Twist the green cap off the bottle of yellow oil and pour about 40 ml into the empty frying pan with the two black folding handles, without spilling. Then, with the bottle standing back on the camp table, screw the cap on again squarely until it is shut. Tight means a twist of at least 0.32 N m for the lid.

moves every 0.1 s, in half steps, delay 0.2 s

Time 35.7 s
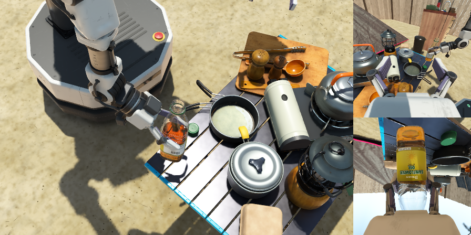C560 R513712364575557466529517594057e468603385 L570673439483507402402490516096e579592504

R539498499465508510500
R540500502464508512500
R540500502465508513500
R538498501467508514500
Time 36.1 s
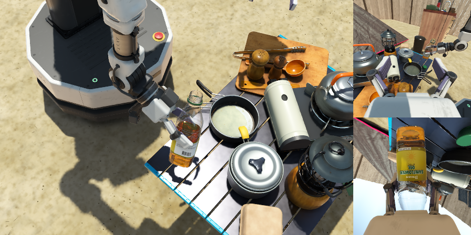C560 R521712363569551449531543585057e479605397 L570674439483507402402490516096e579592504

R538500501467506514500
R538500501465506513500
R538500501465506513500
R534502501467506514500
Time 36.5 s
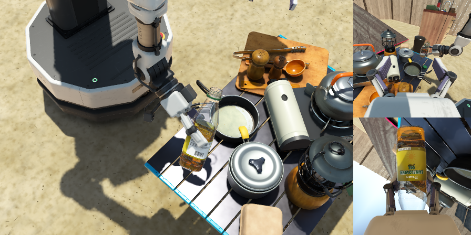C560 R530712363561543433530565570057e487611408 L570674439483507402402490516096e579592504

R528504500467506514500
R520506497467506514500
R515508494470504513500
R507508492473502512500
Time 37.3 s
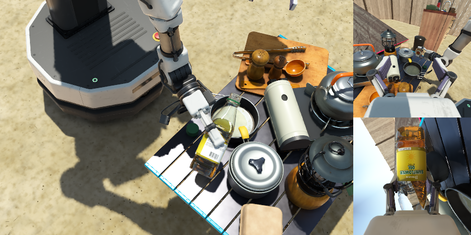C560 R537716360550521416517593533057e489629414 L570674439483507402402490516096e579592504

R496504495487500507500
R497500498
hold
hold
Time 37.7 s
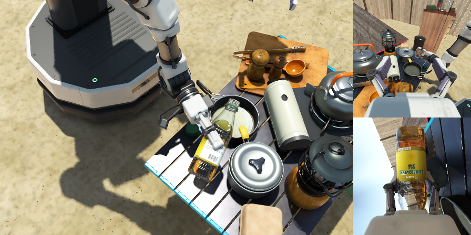C560 R536718359549516414512596524057e487634413 L570674439483507402402490516096e579592504

R497498501498500499500
hold
hold
hold
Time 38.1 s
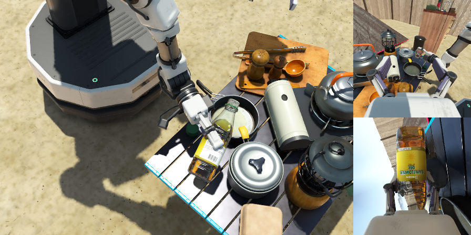C560 R536718359549515414512596524057e487634413 L570674439483507402402490516096e579592504

R498496499497500501500
R498494499496500502500
R498492499493500505500
R497492501490500506500
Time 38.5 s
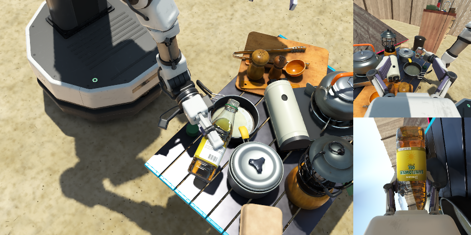C560 R536718359549514414511597523057e487634413 L570674439483507402402490516096e579592504

R497492501488500505500
R498490499486500504500
R497490498485500506500
R497490498488500505500
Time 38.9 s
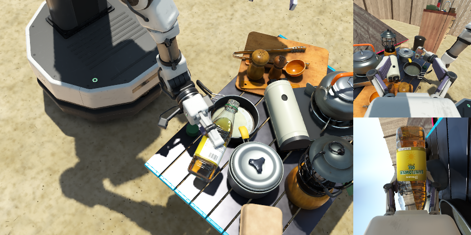C560 R536716359549509413507599515057e487636413 L570674439483507402402490516096e579592504

R498492499491500504500
R498494499
R497496501497500501500
hold
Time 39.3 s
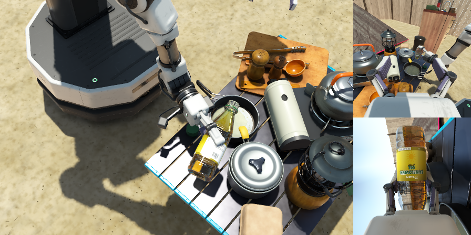C560 R536715359548505413504600508057e486638413 L570674439483507402402490516096e579592504

hold
hold
hold
hold
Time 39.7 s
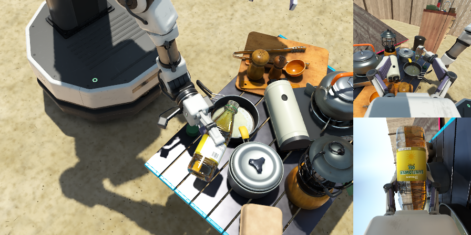C560 R536715359548505413504600507057e486638413 L570674439483507402402490516096e579592504

hold
hold
hold
hold
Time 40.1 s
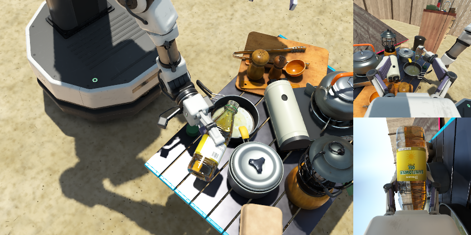C560 R536715359548505413504600507057e486638413 L570674439483507402402490516096e579592504

hold
hold
hold
hold
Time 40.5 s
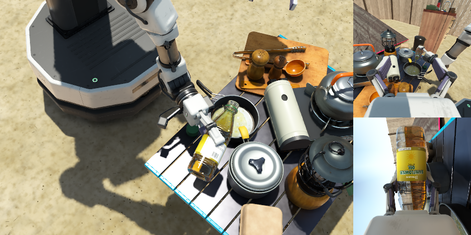C560 R536715359548505413504600507057e486638413 L570674439483507402402490516096e579592504

hold
hold
hold
hold
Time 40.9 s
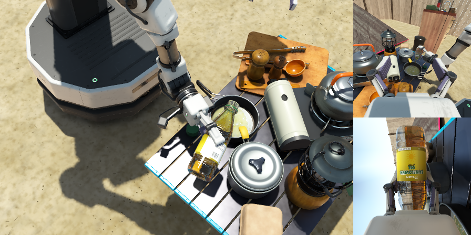C560 R536715359548505413504600507057e486638413 L570674439483507402402490516096e579592504

hold
hold
hold
hold
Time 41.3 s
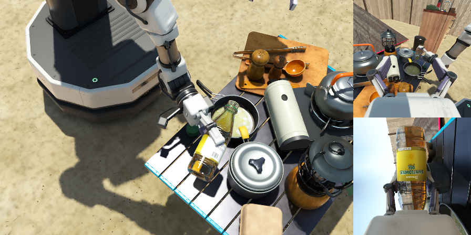C560 R536715359548505413504600507057e486638413 L570674439483507402402490516096e579592504

hold
hold
hold
hold
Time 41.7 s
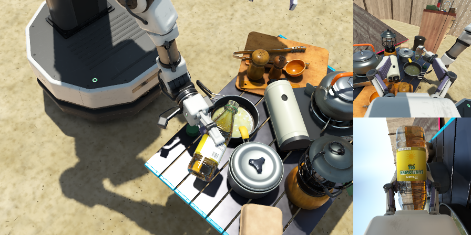C560 R536715359548505413504600507057e486638413 L570674439483507402402490516096e579592504

R498498499
R500500500505500498500
R499502502509500496500
R498504503516500493500
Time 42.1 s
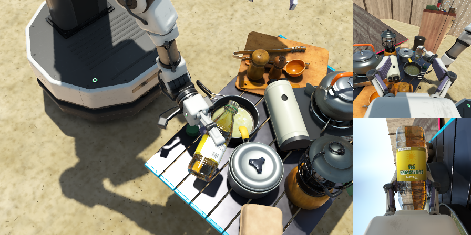C560 R536716359548506413504599509057e486637413 L570674439483507402402490516096e579592504

R500506504519500490500
R501504503517500491500
R499502502513500493500
R498500503
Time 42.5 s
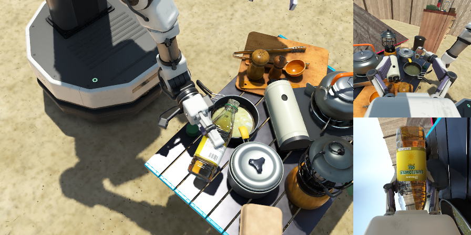C560 R536717359549513414511597521057e487635413 L570674439483507402402490516096e579592504

R499498502
hold
hold
hold
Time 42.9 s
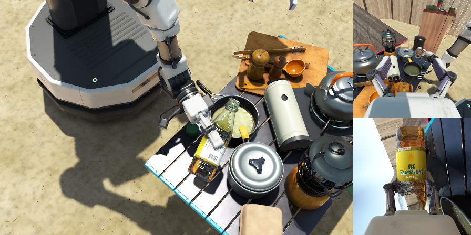C560 R536718359549515414512596524057e487634413 L570674439483507402402490516096e579592504

hold
hold
hold
hold
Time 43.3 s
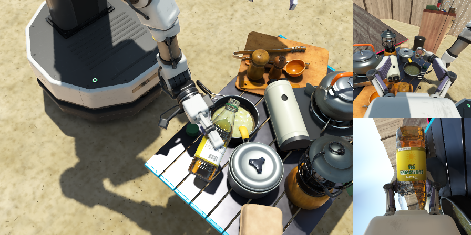C560 R536718359549515414512596524057e487634413 L570674439483507402402490516096e579592504

hold
hold
hold
hold
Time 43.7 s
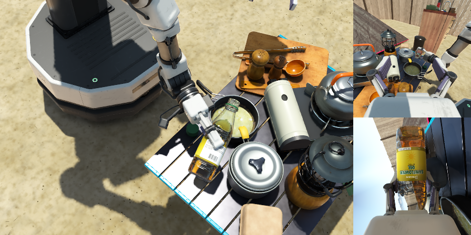C560 R536718359549515414512596524057e487634413 L570674439483507402402490516096e579592504

hold
hold
hold
hold
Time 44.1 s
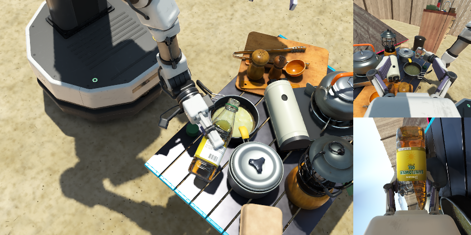C560 R536718359549515414512596524057e487634413 L570674439483507402402490516096e579592504

hold
hold
hold
hold
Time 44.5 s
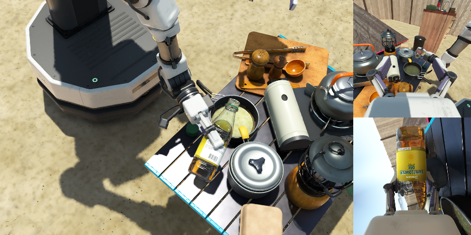C560 R536718359549515414512596524057e487634413 L570674439483507402402490516096e579592504

hold
hold
hold
hold
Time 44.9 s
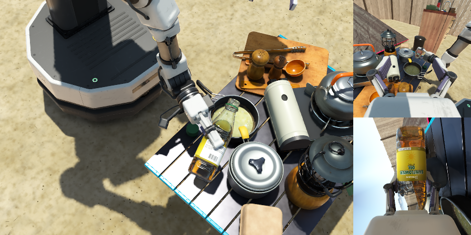C560 R536718359549515414512596524057e487634413 L570674439483507402402490516096e579592504

hold
hold
hold
hold
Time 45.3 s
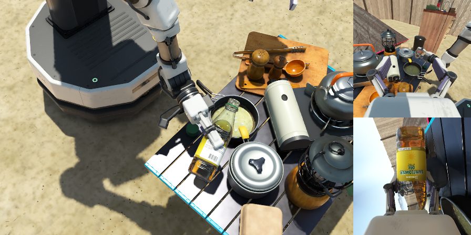C560 R536718359549515414512596524057e487634413 L570674439483507402402490516096e579592504

hold
hold
hold
hold
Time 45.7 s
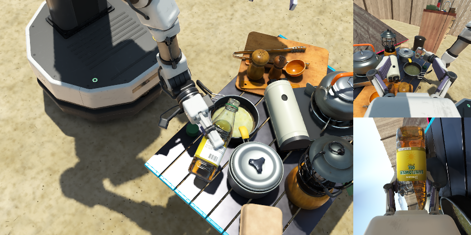C560 R536718359549515414512596524057e487634413 L570674439483507402402490516096e579592504

hold
hold
R497496501497500501500
R497496501495500502500
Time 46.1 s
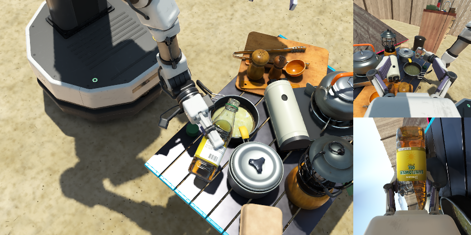C560 R536718359549515414512596524057e487634413 L570674439483507402402490516096e579592504

R498494499492500502500
R497492498491500504500
R497490498488500505500
R497490498487500507500
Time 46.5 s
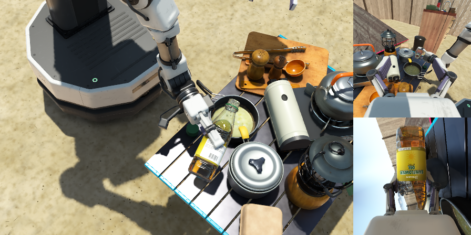C560 R536717359549512414510598519057e487635413 L570674439483507402402490516096e579592504

R497492498487500507500
R497492498488500505500
R497492498491500504500
R498494499494500503500
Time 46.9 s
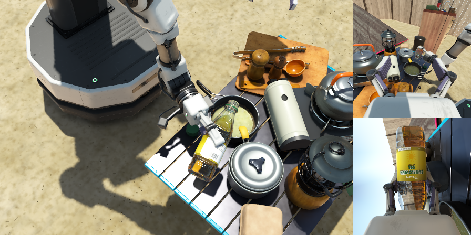C560 R536716359549506413505599510057e487637413 L570674439483507402402490516096e579592504

hold
hold
hold
hold
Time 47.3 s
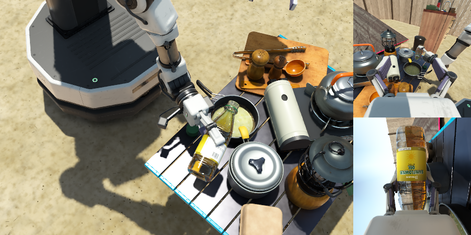C560 R536715359548505413504600507057e486638413 L570674439483507402402490516096e579592504

hold
hold
hold
hold
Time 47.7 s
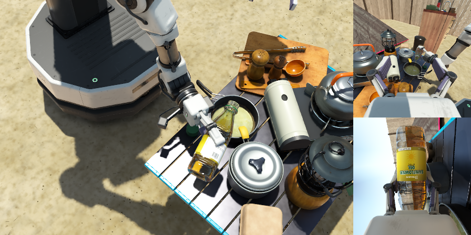C560 R536715359549505413504600508057e486638413 L570674439483507402402490516096e579592504

hold
R497496501501500498500
R499498502506500497500
R500498504512500495500
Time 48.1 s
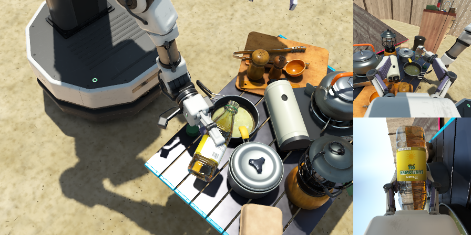C560 R536715359549505413504600508057e486638413 L570674439483507402402490516096e579592504

R500500504519500490500
R501500507526500487500
R503500511529500484500
R505496512532500484500
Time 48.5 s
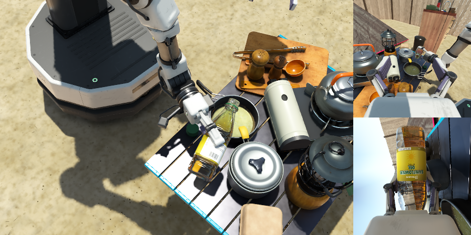C560 R536716360549514414511597522057e488633414 L570674439483507402402490516096e579592504

R505490512532500484500
R504486514532500484500
R499484513532498484500
R491482511531498485500
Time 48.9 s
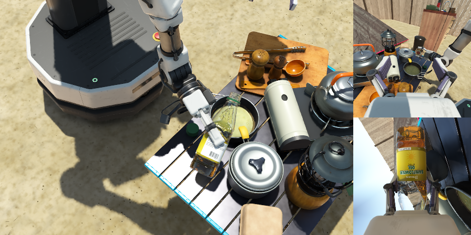C560 R538715362552528419522587545057e490624415 L570674439483507402402490516096e579592504

R480484507533496486500
R470488504533494486500
R461492501532494484500
R455494498531494485500
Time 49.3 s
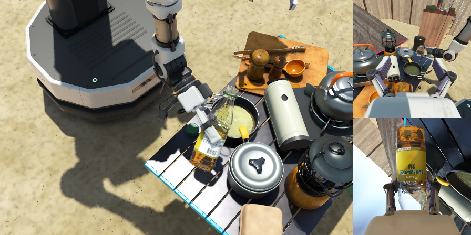C560 R534712364558541430530570565057e489613412 L570674439483507402402490516096e579592504

R454496497533492486500
R454496497533492486500
R454494497533492486500
R453494498533490486500
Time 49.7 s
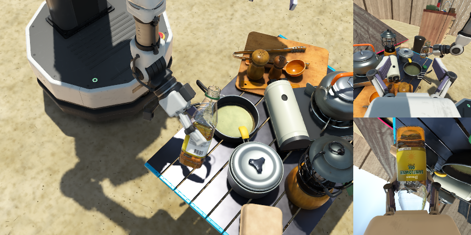C560 R525712364566550444533548581057e483606402 L570674439483507402402490516096e579592504

R453496498532490488500
R454498497534492489500
R455504498534492489500
R460512498531494490500
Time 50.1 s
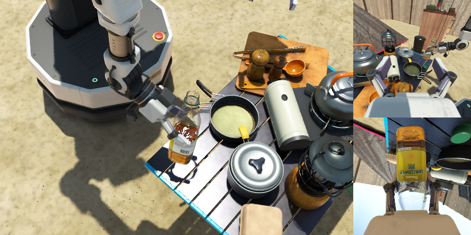C560 R515711364574556462531523593057e472602389 L570674439483507402402490516096e579592504

R473528499526496491500
R487542499519498495500
R495536502511498497500
R497522501
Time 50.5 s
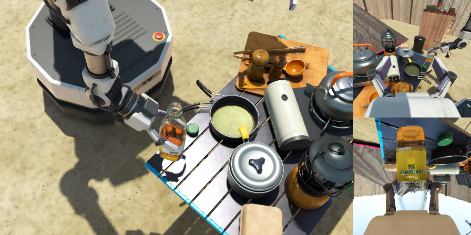C560 R510718364578557476528502596057e463608380 L570674439483507402402490516096e579592504

R497508501
R497502501500500500510
R500500500500500500507
hold
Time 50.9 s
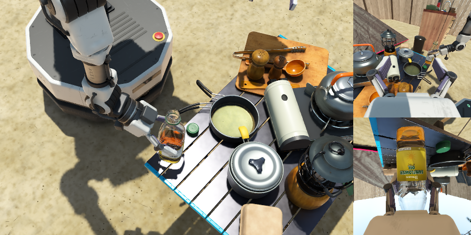C560 R510721364579557477528500596058e463611380 L570673439483507402402490516096e579592504

R499498502
R497498501500500500526
hold
hold
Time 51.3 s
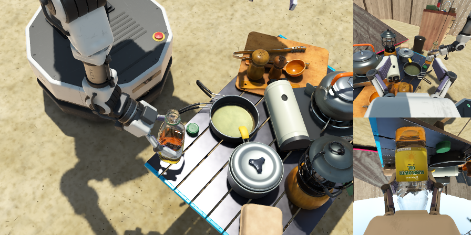C560 R510721364579557477528500596068e463611380 L570674439483507402402490516096e579592504

R499498502
hold
hold
hold
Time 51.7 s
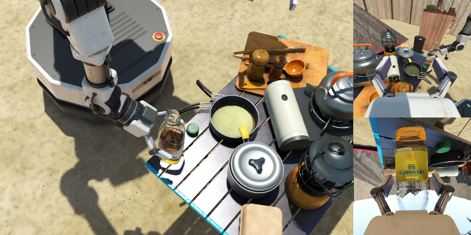C560 R510721364579557477528500596090e463611380 L570674439483507402402490516096e579592504

hold
hold
hold
R484494505
